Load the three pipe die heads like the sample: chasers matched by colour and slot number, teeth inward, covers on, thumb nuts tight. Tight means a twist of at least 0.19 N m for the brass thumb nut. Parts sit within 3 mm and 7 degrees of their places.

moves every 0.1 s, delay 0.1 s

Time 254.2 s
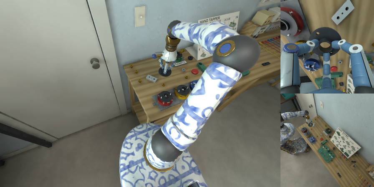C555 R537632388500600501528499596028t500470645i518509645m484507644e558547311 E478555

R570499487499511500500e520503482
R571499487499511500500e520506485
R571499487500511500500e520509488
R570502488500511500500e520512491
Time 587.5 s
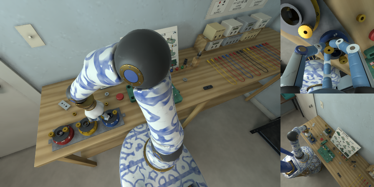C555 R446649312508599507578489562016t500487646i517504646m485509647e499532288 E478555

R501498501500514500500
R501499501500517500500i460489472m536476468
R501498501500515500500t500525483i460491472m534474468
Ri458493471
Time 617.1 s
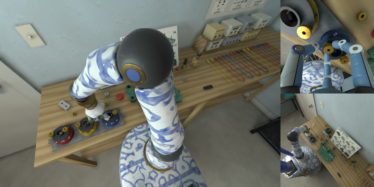C555 R446649312506600504582493557024t500481647i518511647m483510647e500532288 E478555

Rt500505500i501500500m499500500
Rt500501499i498499499m502499499
Rt500511494i483490491m516491491
Rt500522487i470483480m529483480
Rt500528481i464479471m536479470
hold
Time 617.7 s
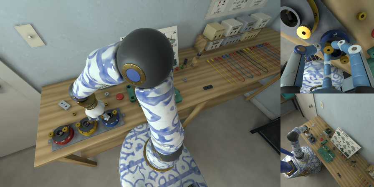C555 R446649312506600504582493557018t500486646i516509646m485509646e500532288 E478555

Rt500527482m534480472
R500499500500501500500
R500499500500503500500t500526483
R500499500500505500500
R500499500500508501500
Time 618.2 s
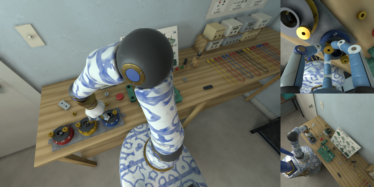C555 R446649312506600504583493555017t500486645i517509646m485510646e500532288 E478555

R500499500500510501500
R500499500500509500500i464482472m533478472
hold
Ri462484472
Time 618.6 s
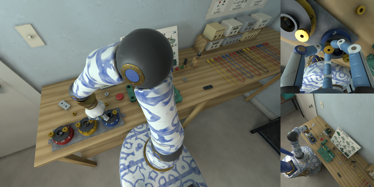C555 R446649312506600503589493545017t500487645i518507646m486510646e500532288 E478555

hold
Rm534484473
R500499500500504500500
R500499501500512500500
R500499501500513500500
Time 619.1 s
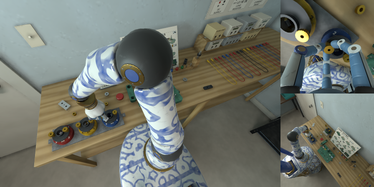C555 R446649312506600503590493543016t500487645i518508646m485506645e500532288 E478555

R500499501500508500500i461485471m534484473
hold
Ri460487471m533482473
hold
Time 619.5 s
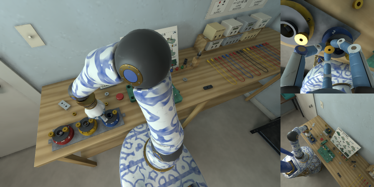C555 R446649312507600502595493531016t500487645i519506646m487508645e499532288 E478555

R500499501500504500500
R500499502500512500500t501524484i459488471
R500499502500513500500
R501499502500508501500
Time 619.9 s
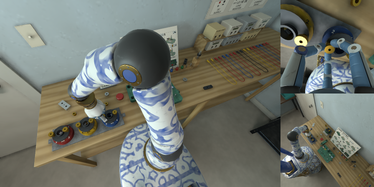C555 R446649312507600502597493522016t500488645i519506646m487510645e499533288 E478555

Rt501524485i458490470m532479472
hold
Rt501523485i457491470m532477472
R501499501500504500500
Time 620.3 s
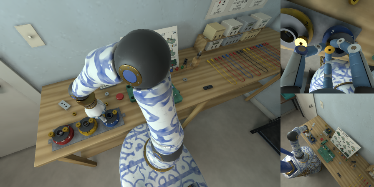C555 R446649312506600501598494518016t500488645i519506646m487511646e499532288 E478555

R501499502500512500500
R501499501499513500500t501523486i457492470m531477472
R501499501499508500500t501523486i457493470
Rt501523486i457494470m531475471
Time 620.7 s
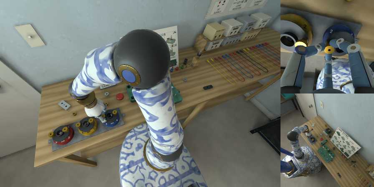C555 R446649312506600500600494505016t500488645i518504646m487512646e499533288 E478555

Rt501522486i457495470m531474471
Rt502522486i457496470
R502500500500503500500t502522486m531473470
R501500500500509500500t502522486i456496469
R501499500500510500500t502522486i456497469m531472470
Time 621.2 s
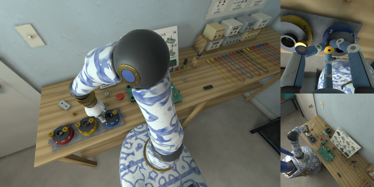C555 R446649313506600500600494503016t500488645i518504646m486512646e499533288 E478555

R502499500500506500500t502521487i456498469
Rt502521487i455499469m530470470
Rt502521487
Rt502521487i455500469
R502498499t501511494i471497485m519484487
R502496499t500501500i499500500m501500500
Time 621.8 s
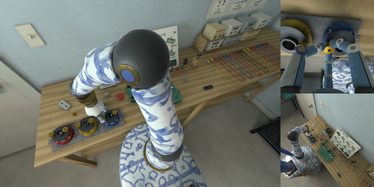C555 R446649313506600499600494495016t500488645i518504645m486513646e499533288 E478555

R502495499t500499500i501500500m499500500
R501495499501500499500t500499500i501502500m499500500
R501497500500498499500t500499499m498500500
R501499500500496500500t500499499i500503500m498501500
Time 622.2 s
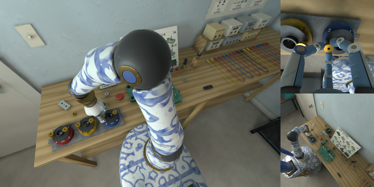C555 R446648313507600500600493495022t500484646i521504646m485514647e499532288 E478555

R501500500500493500500t500492500i504507500m494502500
R500500499500487500500t500489500i505508500m494500499
R500500499500479500500t500491501i503508500m495499500
R500499499500471500500t500496501i500504501
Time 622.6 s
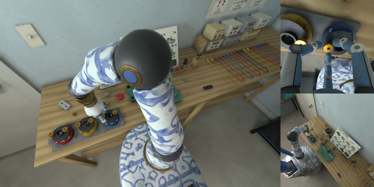C555 R446648313507600500600493506032t500478646i523509646m481515647e499532288 E478555

R501501499501466500500t500500501i498501500
R501504499501465500500m499499500
R501504500500473500500
R500502500500487500500i499500500
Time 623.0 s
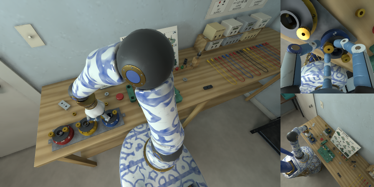C555 R446649312505600504583493555036t500474647i523513646m478513647e500532287 E478555

hold
R500500500500500500500
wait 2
Rt500505500i496498500m505497500
hold
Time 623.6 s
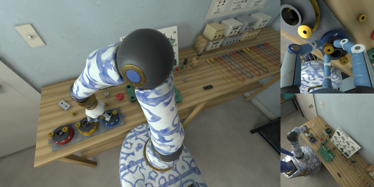C555 R446649312505600504579493560035t500474647i522513646m478513647e500532288 E478555

Rt500505500i496498500
Rt500505500i496498500m505497500
Rt500505500i496498500m505497500
Rt500505500i500499500m501500500
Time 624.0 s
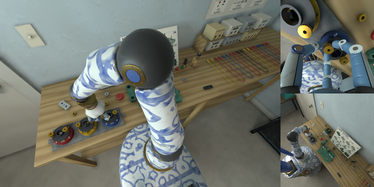C555 R446649312505600504579493560025t500480647i519511647m482510647e500532288 E478555

Rt500505500i501500500
Rt500503500
Rt500510494i484491492m517490491
Rt500520487i470483481m530482480
Rt500528480i462479470m538478468
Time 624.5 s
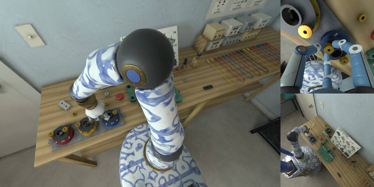C555 R446649312505600504579493560020t500486647i518510647m484510647e500532288 E478555

Rt500527482i464480471m537479470
hold
R500499500500501500500
R500499500500504500500
R500499500500508500500
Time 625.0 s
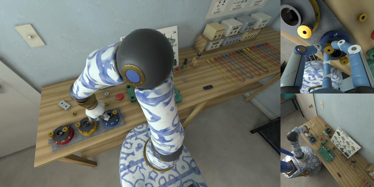C555 R446649312505600504580493560017t500487645i517509646m485508646e500532288 E478555

R500499501500512500500m537487472
R500499501500515500500
R500499501500513500500
hold
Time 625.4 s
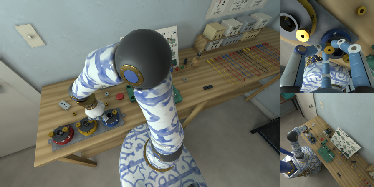C555 R446649312506600503588493546016t500487645i518508646m485504646e499532288 E478555

Ri462484471m536487472
hold
hold
R500499502500508500500
R500499502500515501500t500525484i461485471m537487472
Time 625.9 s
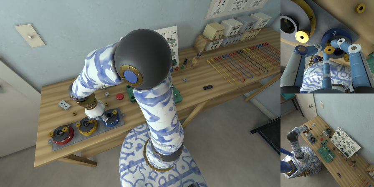C555 R446649312506600503591493540016t500488645i519507646m486505646e499532288 E478555

R500499502500512501500
hold
Rt500523485i459487471m535484472
hold
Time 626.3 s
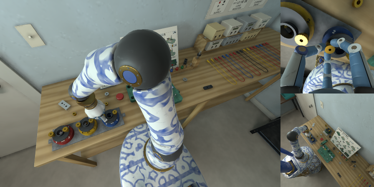C555 R446649312506600502596494528016t500488645i520505646m487508646e499532288 E478555

R501499503500501500500t501523485i458488470m535483471
R501499503500508500500
R501499503500514500500
R501499503500511500500t501523485i457490470
Rt501522486m534481471
